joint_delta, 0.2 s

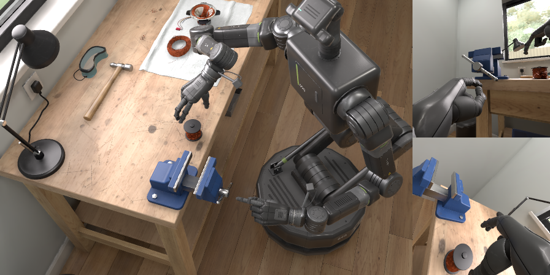R joints 81 42 -53 131 46 -100 55, 481 -134 948, 22 -5 -97, 95 23 21, 96, tips 15 -12 123, 24 105 124, 6 106 125, -10 40 66, -21 39 60. L joints -10 13 12 116 99 -43 -43, 426 175 758, 43 -77 -47, -74 -1 -67, 0, tips 33 -78 94, 29 -110 122, 5 -40 64, -10 -38 59, -22 -37 55. Torso joints 178. Camera 766 787 2085, -20 -57 -80, -90 42 -8

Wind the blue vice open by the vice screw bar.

R515484454495479491435500t500500500i500500500m499500500r500500500l500500500 Lt500500500m500500500r500501500l500500500
